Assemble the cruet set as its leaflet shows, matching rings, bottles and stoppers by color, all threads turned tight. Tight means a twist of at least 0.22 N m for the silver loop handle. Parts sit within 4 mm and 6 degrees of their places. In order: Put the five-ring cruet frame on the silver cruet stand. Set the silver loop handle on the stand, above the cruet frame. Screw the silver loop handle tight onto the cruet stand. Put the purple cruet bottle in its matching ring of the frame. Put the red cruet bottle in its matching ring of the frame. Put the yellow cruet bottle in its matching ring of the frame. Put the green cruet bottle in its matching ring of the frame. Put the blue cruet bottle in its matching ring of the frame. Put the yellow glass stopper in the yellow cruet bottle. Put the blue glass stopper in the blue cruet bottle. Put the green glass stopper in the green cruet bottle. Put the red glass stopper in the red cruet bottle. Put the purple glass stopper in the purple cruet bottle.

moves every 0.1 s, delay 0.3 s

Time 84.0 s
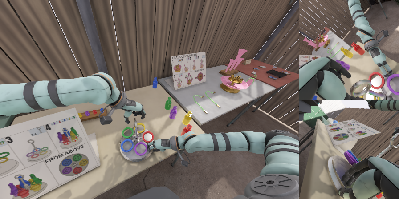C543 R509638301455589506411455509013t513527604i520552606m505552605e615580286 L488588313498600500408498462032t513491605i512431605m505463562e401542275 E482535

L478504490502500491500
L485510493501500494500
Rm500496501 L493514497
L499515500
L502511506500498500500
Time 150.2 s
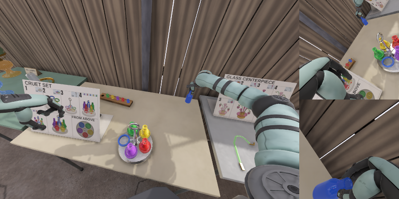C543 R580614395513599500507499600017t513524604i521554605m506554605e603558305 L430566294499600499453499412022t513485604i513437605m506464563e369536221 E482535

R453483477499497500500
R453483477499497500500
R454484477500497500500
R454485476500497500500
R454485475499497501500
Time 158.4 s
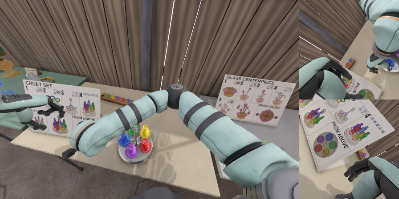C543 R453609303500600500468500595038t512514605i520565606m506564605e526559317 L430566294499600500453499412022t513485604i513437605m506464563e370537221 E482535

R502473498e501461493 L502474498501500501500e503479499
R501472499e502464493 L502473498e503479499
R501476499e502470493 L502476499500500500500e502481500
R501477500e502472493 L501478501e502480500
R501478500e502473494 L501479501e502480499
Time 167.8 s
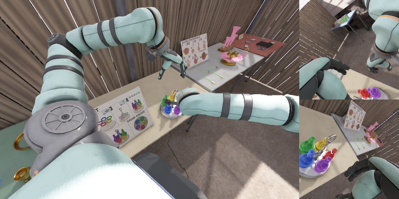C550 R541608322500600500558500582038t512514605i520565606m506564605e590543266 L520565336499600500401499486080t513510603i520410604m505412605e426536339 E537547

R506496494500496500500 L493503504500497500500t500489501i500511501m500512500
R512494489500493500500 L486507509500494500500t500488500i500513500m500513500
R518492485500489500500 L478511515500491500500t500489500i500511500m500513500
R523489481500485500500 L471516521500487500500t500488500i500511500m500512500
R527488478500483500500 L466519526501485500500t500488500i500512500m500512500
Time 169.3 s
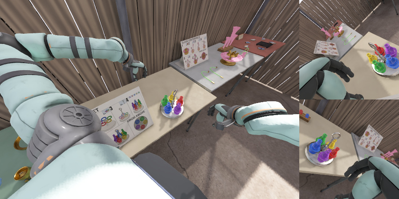C550 R565599305500600500510500599038t512514605i520565606m506564605e619542233 L481589367500600499424500435037t513485605i520435605m505436605e400528318 E537547

L468532522501484501500
L470535520500484500500i500499500m500499500
L471538518500484500500
L472540517501484500500
L474542515501483500500
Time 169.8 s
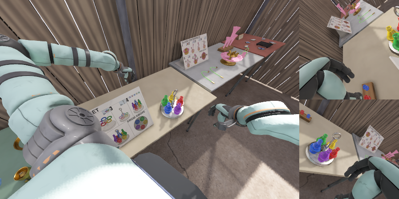C550 R566599304500600500509500600038t512514605i520565606m506564605e619542233 L462606381500600500446500416032t513482604i520438606m505438605e400530317 E537547

L476543513501483501500
L478543510501483501500
L480543508501484500500
L484537506501486500500e506528507
L489530503501489500500e506523505
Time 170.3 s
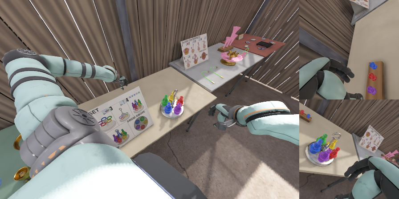C550 R566599304500600500509500600038t512514605i520565606m506564605e620542232 L446629390500600500474500403034t513484604i520437605m505437605e401542322 E537547

L494520501501492500500e504519503
L496511500500495500500
L499505499
hold
hold
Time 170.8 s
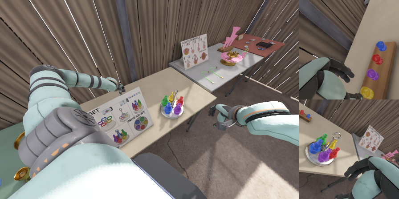C550 R566599304500600500509500600038t512514605i520565606m506564605e620542232 L438648394500600500497500400034t513484604i520437605m505437605e403556325 E537547

hold
L500498498
L500499498
L501502498
L502506498501500501500
L501511498
L500513499
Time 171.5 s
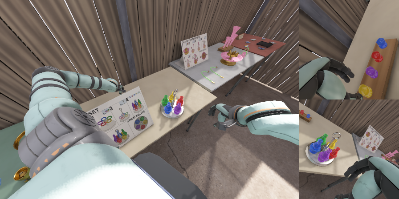C550 R566599304500600500509500600038t512514605i520565606m506564605e619542232 L437650394500600500499500400034t513484604i520437605m505437605e403557325 E537547

L500514499
L500514499t500498500i500503500m500503500
L500512499t500495500i500505500m500505500
L500508499i500505500
L501503498t500496500i500505500m500505500
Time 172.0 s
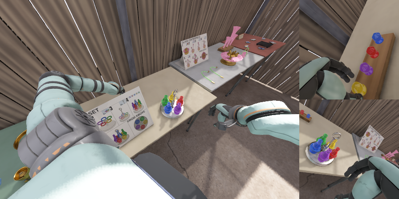C550 R566599304500600500509500600038t512514605i520565606m506564605e619542232 L438656394499600500499500400034t513484604i520437605m505437605e404563325 E537547

Lt500497500i500506500m500505500
Lt500497500i500506500m500505500
Lt500496500i500506500m500505500
Li500506500m500505500
Lt500496500i500506500m500505500
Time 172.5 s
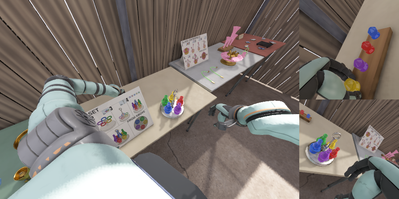C550 R566599304500600500509500600038t512514605i520565606m506564605e619542232 L438661393499600501499501400021t513478604i520444606m505444605e405567325 E537547

Lt500498499i500502499m500501499
Lt500493498i499503498m500503498
L500499498t501489497i499504498m500505498
Lt501488497i499505498m500506498
Li499506498
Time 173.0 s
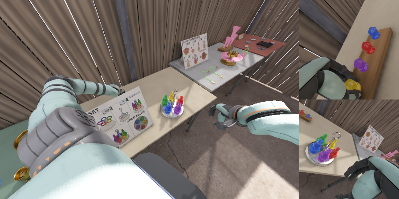C550 R566599304500600500509500600038t512514605i520565606m506564605e619542232 L438661394499600501499501400014t513476605i520450606m505449606e405567325 E537547

Lt501489497m499508497
L500498499
L500493499
L501485499
L503472500
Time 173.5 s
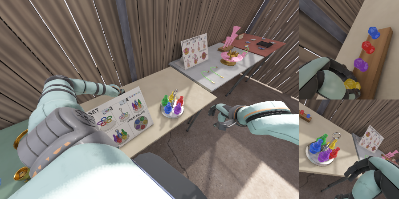C550 R566599304500600500509500600038t512514605i520565606m506564605e620542232 L438661394499600501499501400012t513474604i520451605m506448606e405567325 E537547

L506463502500502500500
L516460507500506500500
L527463512500509500500
L537470515500511500500
L544478515500513500500
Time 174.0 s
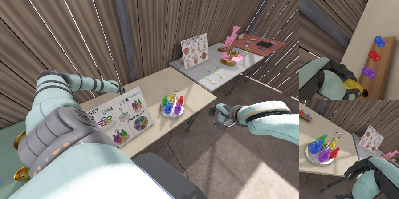C550 R566599304500600500509500600038t512514605i520565606m506564605e620542232 L439651394499600501498501400012t513474604i520451605m505449606e404559325 E537547

L548485513500514499500
L550489510500515499500
L550491506500515500500
L551492501501514500500
L551492496501514499500e525507513
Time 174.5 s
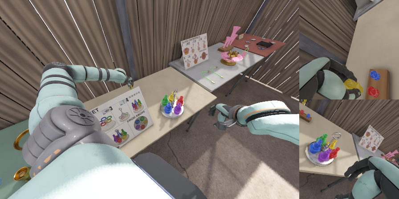C550 R566599304500600500509500600038t512514605i520565606m506564605e619542232 L460637402500600500476500403012t513474604i520451605m505449606e410557331 E537547

L551491491500514500500
L549489486500513500500
L548488482501513499500
L547486479501513499500
L546485478500513500500
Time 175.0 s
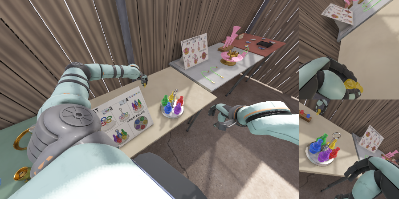C550 R565599304500600500509500600038t512514605i520565606m506564605e619541232 L488633403500600501451500413012t513474604i520451605m505449606e423561338 E537547

L546487479500513500500
L547490481500514499500
L548494482500514499500
L547498484500513500500
L541502486500511500500e534506503
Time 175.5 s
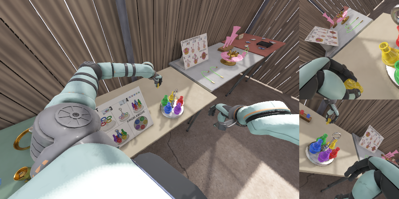C550 R565599304500600500509500600038t512514605i520565606m506564605e619541232 L513627393500600501431501428012t513474604i520451605m505449606e434563342 E537547

L533504489501509499500
L522503492501506499500
L513503494500503500500
L505501497500502500500
hold
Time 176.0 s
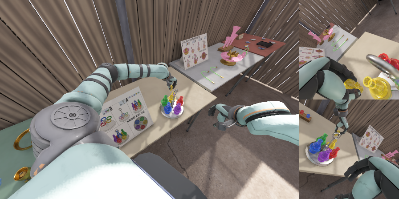C550 R565599304500600500509500600038t512514605i520565606m506564605e619542232 L537628386501600501416501445012t513474604i520451605m505449606e450566344 E537547

L499498499
hold
L500498498
L501499497502499499500
L501501496504500498500
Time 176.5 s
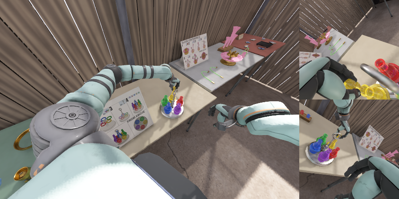C550 R565599304500600500509500600038t512514605i520565606m506564605e619542232 L540629384501600501414501449012t513474604i520451605m505449606e454568344 E537547

L500502497
L499503498
L500505498
L500506499t500489497m500508496
L500507499
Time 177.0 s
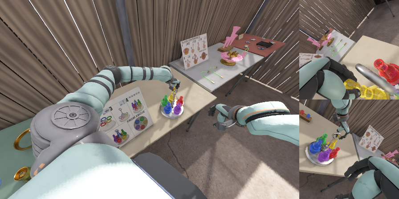C550 R565599304500600500509500600038t512514605i520565606m506564605e619542233 L541630384503600505414505449012t513474604i520451605m505449606e453569344 E537547

L500508498
L499508499
L499511499
L499512499
L499515499
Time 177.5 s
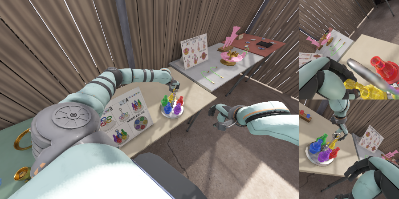C550 R565599304500600500509500600038t512514605i520565606m506564605e619542233 L541634384503600505414505449011t513474604i520451605m505449605e454571343 E537547

hold
Lt502488497i499505499m500506498
hold
hold
L499508500t501494499i499503499m500503499
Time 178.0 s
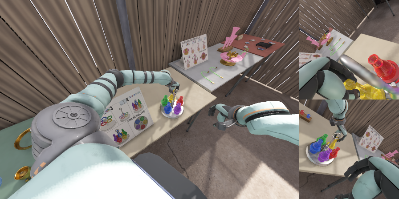C550 R566599305500600500509500600038t512514605i520565606m506564605e619542234 L541636385503600505414505449011t512475604i520452605m505449605e455573344 E537547

L499506500t499500500i500500499m500501500
L498504499t500501500i500499500m500499500
L498502499t500501500i500498500m500498500
L499500500t500502500i500497500m500497500
L499497499t500503500i500497500m500496500
L499491499t501510500i501486500m500491500
L499485499t501510500i500485500
L499479498t501505500i500491500
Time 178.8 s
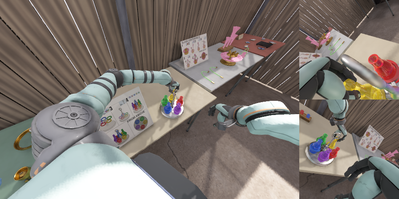C550 R565599304500600500509500600038t512514605i520565606m506564605e619542233 L541636384503600505414505449016t512477604i520450605m505447605e455572343 E537547

L498476499500499500500
L493480503500497500500m500499501
L486486509500494500500
L476491514499491500500t500499500
L466494519499488500500
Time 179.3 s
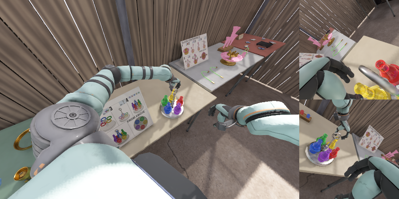C550 R565599304500600500509500600038t512514605i520565606m506564605e619542233 L540628384503600505415505448035t513485604i520437605m505438605e452568344 E537547

L458500521499485500500e478493499
L453507520499483501500
L451512518499483501500
L450514516499483500500
L450515515499483500500
